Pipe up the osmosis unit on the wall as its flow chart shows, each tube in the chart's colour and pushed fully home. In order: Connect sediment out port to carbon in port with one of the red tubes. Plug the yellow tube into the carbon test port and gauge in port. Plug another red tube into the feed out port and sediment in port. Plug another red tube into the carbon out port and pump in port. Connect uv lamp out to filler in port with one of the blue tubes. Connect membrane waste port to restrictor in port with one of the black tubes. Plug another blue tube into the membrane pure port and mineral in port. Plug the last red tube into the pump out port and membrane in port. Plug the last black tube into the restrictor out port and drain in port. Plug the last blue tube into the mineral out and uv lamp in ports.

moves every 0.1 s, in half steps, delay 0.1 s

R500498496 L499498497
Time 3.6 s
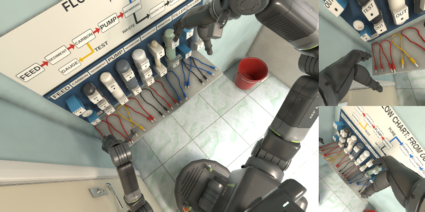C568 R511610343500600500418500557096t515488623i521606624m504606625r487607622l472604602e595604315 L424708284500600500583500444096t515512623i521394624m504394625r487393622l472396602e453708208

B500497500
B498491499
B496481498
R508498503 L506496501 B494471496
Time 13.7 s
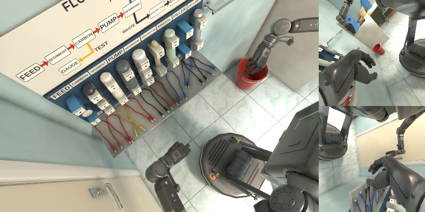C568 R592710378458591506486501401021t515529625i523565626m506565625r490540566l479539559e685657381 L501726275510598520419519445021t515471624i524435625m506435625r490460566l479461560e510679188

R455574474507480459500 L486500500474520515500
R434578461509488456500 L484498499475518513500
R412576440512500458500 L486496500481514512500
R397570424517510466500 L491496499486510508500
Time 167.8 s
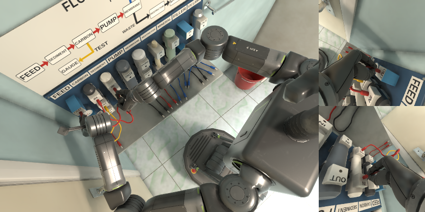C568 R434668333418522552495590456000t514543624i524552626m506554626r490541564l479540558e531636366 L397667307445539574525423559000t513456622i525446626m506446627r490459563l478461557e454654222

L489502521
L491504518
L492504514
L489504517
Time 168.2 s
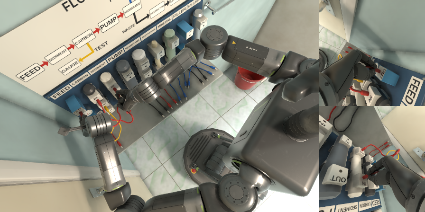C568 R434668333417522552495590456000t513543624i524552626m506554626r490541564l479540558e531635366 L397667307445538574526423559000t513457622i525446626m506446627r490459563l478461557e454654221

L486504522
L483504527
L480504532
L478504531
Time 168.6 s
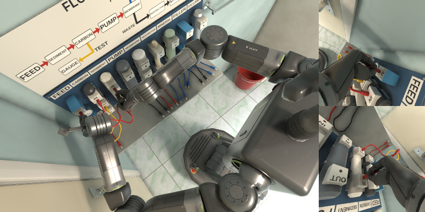C568 R434668333418521552495590456000t514543624i524552626m506554626r490541564l479540558e531636366 L397667307446539574526423559000t513457622i525447626m506447627r490460563l478461557e454654222

L478504531
hold
hold
R481506538r500500499 L481504526
R485504531 L485504524
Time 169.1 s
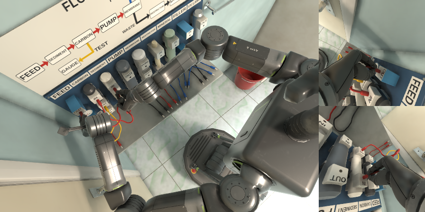C568 R434668333418521552495590456000t514543624i524552626m506554626r490541564l479540558e531636366 L397667307446539574525423559000t513457622i525447626m506447627r490460563l478461557e454654222

R490502520 L489502517
R496500510l500500499 L494502513r500500499
R501498503r500500499 L496500510l501499499
R506498499 L500500507
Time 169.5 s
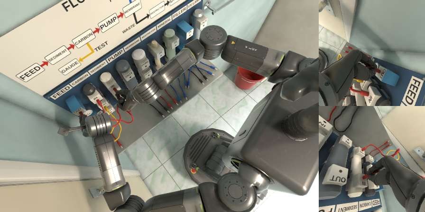C568 R434668333418521554495590456000t514543624i524552626m506554626r490541563l478540557e530635366 L397667307446539574526423559000t513457622i525447626m506447627r490459563l478461557e454654220

Rt502501499i499500499m500497498l501500500 Lt502501501i498502499m500503497r500500501l501500500
R503498502t501492501i501509501m500506499r500500502l501500502 Lt502509502i499494500m500494498r500500502l500500502
Rt501485501i501516501m500512499l501499502 Lt502515502i500487500m500488498r500501503
Rt501485501i501515500m500513499r500500502l500500502 Lt501514501i499486500m500488499r500500502l500500502
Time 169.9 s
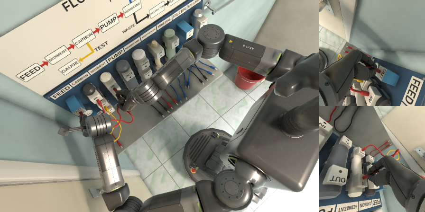C568 R434667333419521555494590457000t514542624i524552625m507555626r490541563l479540557e530635366 L397667307446538575526423558000t514459623i525445626m506445626r490459563l479461557e455654219

Rt500491500i500513499m500511499r500500502 Li499488499m501489499r500500503
Ri499505499m500509500r500500502l500500501 Lt500503500i499496499m500496500
Ri499500500m500501500r500500502 Li499501499l500500501
Li500502500m500501500r500500502
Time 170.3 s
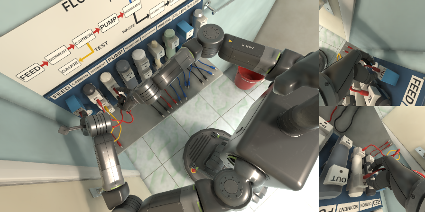C568 R434668333419521555494590457026t515528624i524568625m506569625r490540566l479539559e530634366 L397668308446538575526423558026t515473624i524431625m506432625r490460566l479461559e455654219

Rm500497500 Lm500501500
R503498499
hold
Rr500500499 Lr499500500
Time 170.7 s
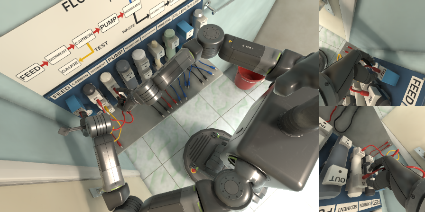C568 R434668333419521554494590457025t515527624i524567625m506567625r490540567l479539560e530634365 L397668307446538575526423558024t515473625i524433625m506433625r490460567l478461560e455654219

hold
L502496501r500500499
R508498498 L503494495
R516498493 L507492488
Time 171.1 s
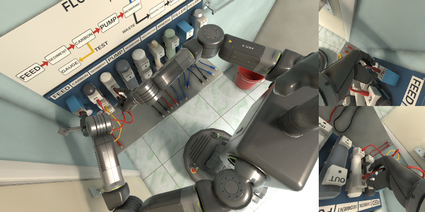C568 R434668332419521554494590457025t515527624i524567625m506567625r490540566l479539560e530634365 L397668307446538575526423558024t515473625i524433625m506433625r490460566l478461560e455654218

R531500484 L517490473r500501500
R544500471 L527486458
R561500455 L542484441
R573498444e499488497 L553482430
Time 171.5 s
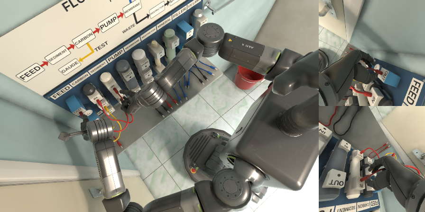C568 R441668328419521554494590457025t515527624i524567625m507568626r490540566l479539560e531634367 L400666300446538575526423558024t515473625i524433625m506433625r490460566l478461560e457653210

R582498433499502502500 L562482423496502502500r500499500
R583498432497506501500t500502500i500498500m500498500 L567478424489506503500t500498500i500502500m500502500
R582498429493512503500t500504499i500499500m500499500 L568480429477514507500t500495499i500501500m500501500r500499499
R581500430491520504500t500502500i500499500m500499500 L569480439463520510500t500494499i499502500m500502500l500500499
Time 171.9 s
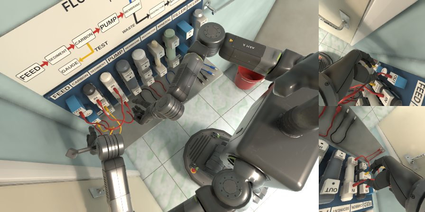C568 R456668315420521557492589456022t515529624i524565625m506566625r490540566l479539560e530633364 L413663285448542574530427562021t515471624i524435625m506434625r490460566l478461560e463648196

R579508434484530507500t500503500i500499500m500499500 L568490451448528512500t500502500i500495500m500495500r500500499
R579516441477536507500t501506498i500497499m500497499r500500498l500500498e476514447 L566500463437534515500t500517501i500485501m500485501
R581524449466542505500t500499500i500499500m500499500r500500501l501500500e483504459 L560520472428538517500t500525500i500478500m500478500r500500501l501501501
R575526462461542502500r500500501e488508474 L553530479431538516500t500521500i500482500m500483500r500500501
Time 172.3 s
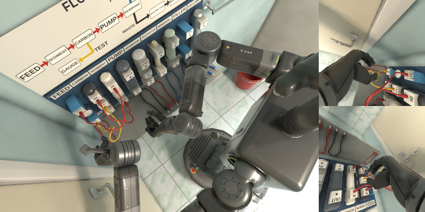C568 R472671304433527569478582447015t515533623i524563625m506564624r490540565l479539559e526634356 L425664276457564564550458576047t515483625i524421626m506421626r490460566l479461559e465645192

R550520480469530500500i500501501m500501501r500500501l500500501e494512487 L535526489451526510500
R523508493 L515508498i500497500m500497500
L503500502494502501500
hold
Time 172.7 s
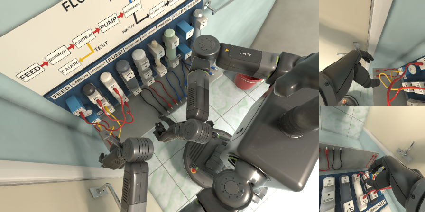C568 R478674301442537573471574440020t515529624i524564626m506565625r490540566l479539560e525636355 L429668274461574554560477576068t515495624i524411626m506412625r490460566l479461560e465646194

hold
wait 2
R502498501 L504496500
R501498503
hold
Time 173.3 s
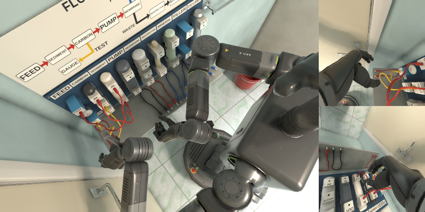C568 R478674301442537573471574440020t515529624i524564626m506565625r490540566l478539560e525636355 L429668274460575554560477576068t515495624i524411626m506412625r490460566l479461560e464646194

hold
hold
R522508502469516493500e508498521 L513526499480512506500
R540518504437532484500e520540548 L521554497460522508500
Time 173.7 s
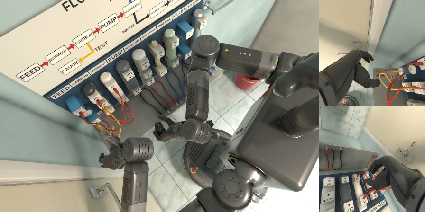C568 R479675301445541573470572437020t515529624i524564626m506565625r490540566l478539560e526636356 L430669274461576552562480576068t515495624i524411626m506412625r490460566l479461560e465646194

R543522518408542473500e542588583 L523582500455526507500
R536526532397540464500 L514592504465520504500
R527530547396538459500 L506600501476516501500
R525544551401536455500 L503612495482514496500
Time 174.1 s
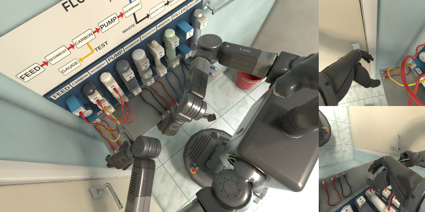C568 R487681303470583548462536415020t515529624i524564626m506565625r490540566l478539560e533649368 L433683273464585538572499569068t515495624i524411626m506412625r490460566l479461560e464649195

R526562552416532457500 L503616488483514489500
R533580549433530463500 L503616483483514485500
R541602547457526475500 L506614483478518482500
R549616547476524485500 L505612484473520479500
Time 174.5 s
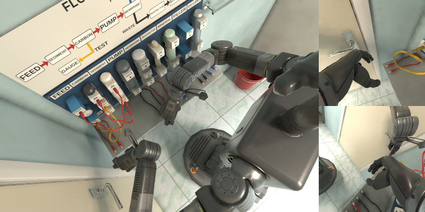C568 R494697312503600498447500416020t515529624i524564626m506565625r490540566l478539560e557677383 L433709270476592530579501561068t515495624i524411626m506412625r490460566l479461560e466655194

R551620543493522496500 L503606488469524478500
R551618539502520501500 L501598491466524479500
R545606533508518505500 L492586497467524482500
R540590527510514506500 L482574506470522484500
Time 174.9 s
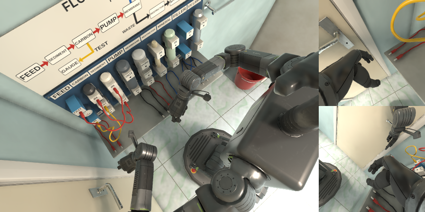C568 R503719320503600496436499424020t515529624i524564626m506565625r490540566l478539560e576689386 L434729268492599512588501547068t515495624i524411626m506412625r490460566l479461560e465661198

R527560517507510507500 L472554515477518488500
R519538512504506505500 L466536521484512492500
R508516505e518514494 L460516527493506496500e483508539
R505506503502502501500 L456506529
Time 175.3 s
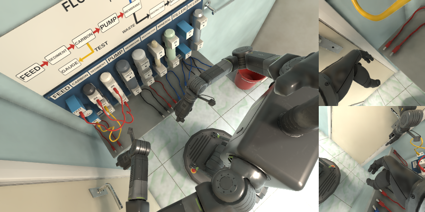C568 R507729322500600499432500427020t515529624i524564626m506565625r490540566l478539560e584693385 L427737270500600500592500539068t515495624i524411626m506412625r490460566l479461560e462665206

L456500529500500500500
L459498528
L465498525
L473498521
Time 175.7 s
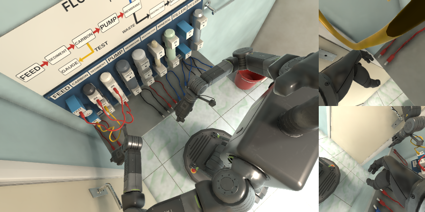C568 R507729322500600500431500427020t515529624i524564626m506565625r490540566l478539560e584693385 L419738276500600500592500539068t515495624i524411626m506412625r490460566l479461560e460665212

L484498514
L493496507
L498496503
hold
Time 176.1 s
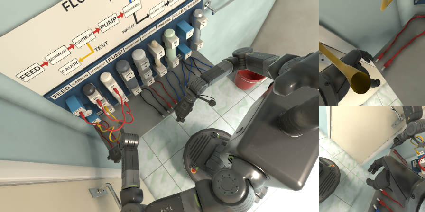C568 R507729322500600500431500427020t515529624i524564626m506565625r490540566l478539560e584693385 L416738278500600500592500539068t515495624i524411626m506412625r490460566l479461560e459666214

hold
hold
L497498505
L489498510
L480498521
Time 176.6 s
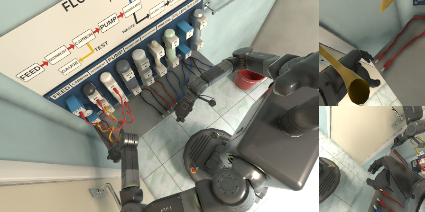C568 R507729322500600500431500427020t515529624i524564626m506565625r490540566l478539560e584693385 L416738278500600500592500539068t515495624i524411626m506412625r490460566l479461560e459666214

L473498528
L471502536
L473506535
L481506531
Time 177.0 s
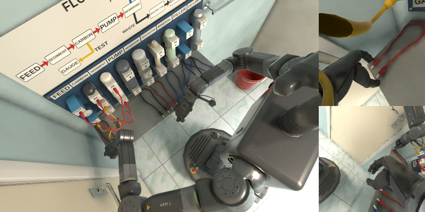C568 R506729322500600500431500427020t515529624i524564626m506565625r490540566l478539560e584693385 L410739284500600500592500539068t515495624i524411626m506412625r490460566l479461560e458668222

L486504522
L494500513
hold
hold
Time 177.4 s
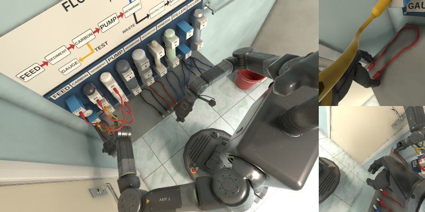C568 R506729322500600500431500427020t515529624i524564626m506565625r490540566l478539560e584693385 L408740287500600500592500539068t515495624i524411626m506412625r490460566l479461560e457668225

L503498499t500497500i500502500m500503500
Lt500495500i500504500m500505500
Lt500495500m500505500
Lt500495500i500504500m500505500
Lt500496500i500504500m500505500
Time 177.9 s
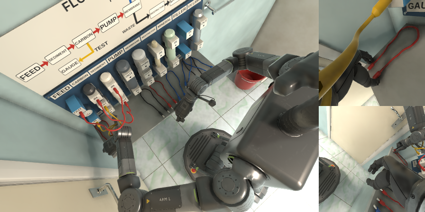C568 R506729322500600500431500427020t515529624i524564626m506565625r490540566l478539560e584693385 L408740287500600500592500539059t515490624i524415626m506416626r490460566l479461560e457668225

Lt500496500i500504500m500505500
Lt500496500i500505500m500505500
Lt500496500i500505500m500505500
Lt500496500i500505500m500505500
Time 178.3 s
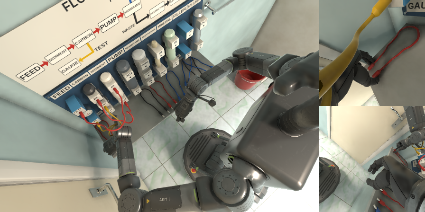C568 R506729322500600500431500427020t515529624i524564626m506565625r490540566l478539560e584693385 L408740287500600500592500539047t515485624i524421626m506424626r490460566l479461560e457669225

Lt500496500i500505500m500505500
Lt500496500i500506500m500506500
Lt500496500i500506500m500506500
Lt500496500i500506500m500506500
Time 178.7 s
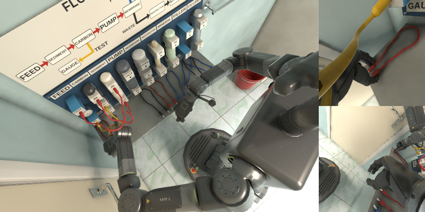C568 R506729322500600500431500427020t515529624i524564626m506565625r490540566l478539560e584693385 L408740287500600500592500539038t515481624i524427626m506430626r490460566l479461560e457669225

Lt500496500i500506500m500506500
Lt500495500i500506500m500506500
Lt500495500i500506500m500506500
Lt500499500i500507500m500506500
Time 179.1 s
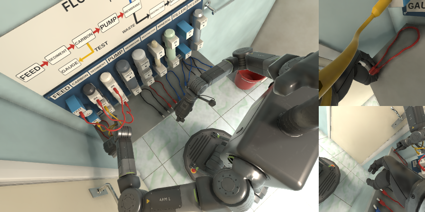C568 R506729322500600500431500427020t515529624i524564626m506565625r490540566l478539560e584693385 L408740287500600500592500539025t515476625i524435626m506437626r490460566l479461560e457669225

Lt500499499i500502499m500502499
Lt500493499i500503499m500502499r500500499l500500499
Lt501487498i499503499m500503498r500500497l500500498
Lt501485497i499505499m500505498l501500497
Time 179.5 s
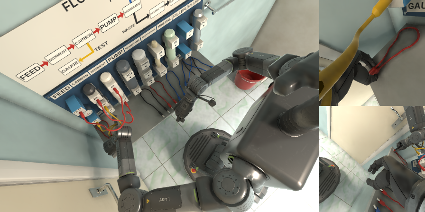C568 R507729322500600500431500427020t515529624i524564626m506565625r490540566l478539560e584693385 L408740287500600500592500539023t515476625i524437626m506439626r490460565l479461559e457668225

Li499507498m500507497r500500497
Lr500500497l501499497
Lr500500497
Li499507498r500500497l500500498
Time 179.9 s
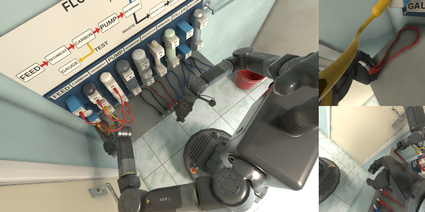C568 R507729322500600500431500427020t515529624i524564626m506565625r490540566l478539560e584693385 L408740287500600500592500539022t515475624i524437626m506439625r490460561l479460555e457668225

Lr500500497l500500498
Ll500500498
Lr500499497l500499498
Ll500499498
hold
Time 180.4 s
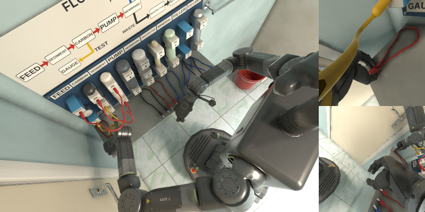C568 R507729322500600500431500427020t515529624i524564626m506565625r490540566l478539560e584693385 L408740287500600500592500539022t515475624i524437626m507439625r490460558l479460553e457668225

Lr499499499l500499499
Ll500499499
Lr500499499
Lr500498499
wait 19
L507496497498504499500
L513496494498508499500
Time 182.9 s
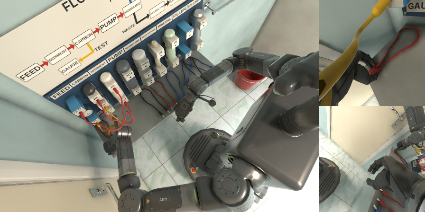C568 R507729322500600500431500427020t515529624i524564626m506565625r490540566l478539560e584693385 L408740287500600500592500539021t516475624i524438626m507439625r490457556l478459551e457668225

L525496494500512500500t500487497
L540496497500514500500t500490498i499505499m500506498
L556498504499516502500t500492498i499504499m500505498r500501501l500500501
L563498513499514502500r500501502l501501502
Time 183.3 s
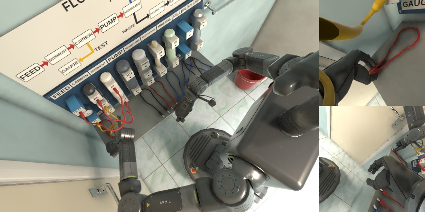C568 R506729322500600500431500427020t515529624i524564626m506565625r490540566l478539560e584693385 L414739286500600500595500530020t516474624i524438626m507439625r490457556l478459551e458668221

L567500528500510500500r500501503
L569500536500506500500l501501502
L573502546
L575502549l500500501
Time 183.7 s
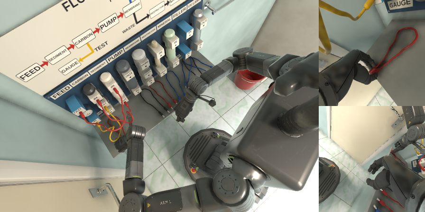C568 R507729322500600500431500427020t515529624i524564626m506565625r490540566l478539560e584693385 L426739292499600500597501526018t516472624i524439625m507439625r490458559l479460554e458669223

L573502553499496497500
L570502553499490497500
L563502558501482498500e499514573
L553502559500476500500e496500585
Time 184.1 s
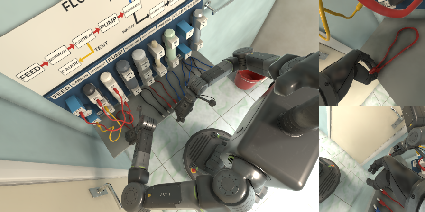C568 R507729322500600500431500427020t515529624i524564626m506565625r490540566l478539560e584693385 L439739302500600500595500531018t516472624i524439625m507439625r490458559l478460554e458673233

L543502560500474500500e498492591
L533502556500474500500e501492585
L522502544500478500500t500493499e504494566
L514502530500484500500e503494552
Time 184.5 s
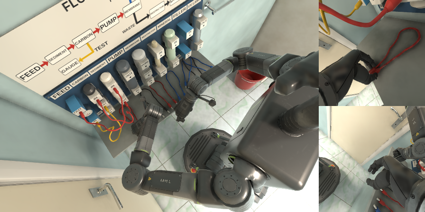C568 R507729322500600500431500427020t515529624i524564626m506565625r490540566l478539560e584693385 L444739311500600500590500545018t516472624i524439625m507439625r490458559l478460554e458672245

L508502517500490500500t500497500i500499500m499500500r500500502l500500501
Lt500505500i500491500m500491500r500500503l500500503
Lt500510500i500486500m500486500r500499504l500500503
Lt500510500i500487500m500486500r500500502l500500503
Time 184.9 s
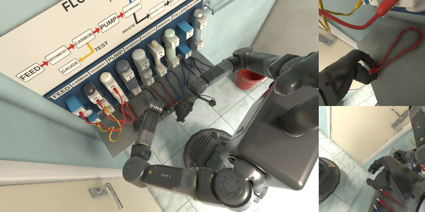C568 R507729322500600500431500427020t515529624i524564626m506565625r490540566l478539560e584693385 L446739314500600500587500550025t515475624i524434625m506434625r490458561l478460556e458671251

Lm500492500r500500502
Li500498500
Lr500501502l501500501
Lm500501500
Ll500501501
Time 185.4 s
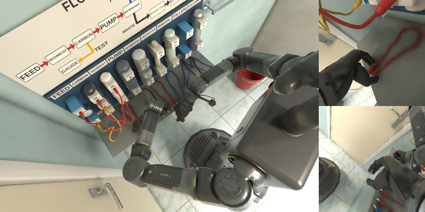C568 R507729322500600500431500427020t515529624i524564626m506565625r490540566l478539560e584693385 L446740314500600500587500550044t515483624i524424625m506424625r490459565l479460559e459671251

L500494500r500501501l500501501e495486504
L500482500e490472505
L502468501e486460508
L503464499e486460503
L503468499e489466503
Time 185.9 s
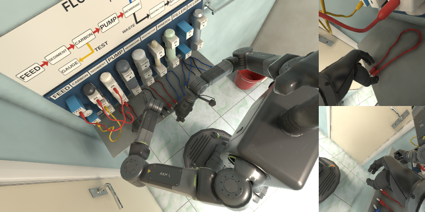C568 R507729323500600500431500427020t515529624i524564626m506565625r490540566l478539560e584693385 L445736314499600500587500550044t515483624i524424625m506424625r490460566l478461560e456665252

L501480498
L501490498
hold
hold
